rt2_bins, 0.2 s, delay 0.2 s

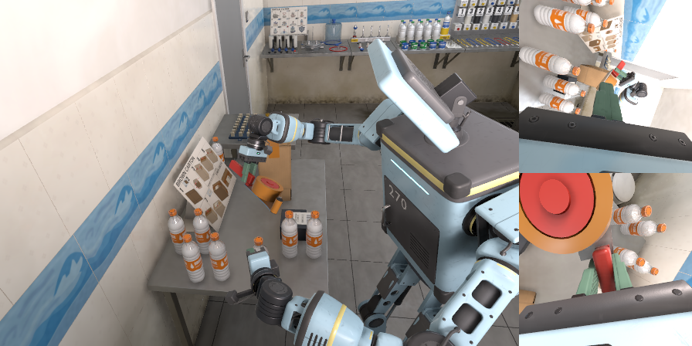R 497 -391 323, 38 31 -87, 74 46 49, 22. L 562 4 353, 6 -96 -27, 2 -27 96, 0. Base. Camera 637 636 1044, -15 -82 -56, -97 22 -7

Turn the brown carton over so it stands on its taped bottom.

0 130 116 92 133 151 100 253 128 128 128 128 128 128 255 128 128 128
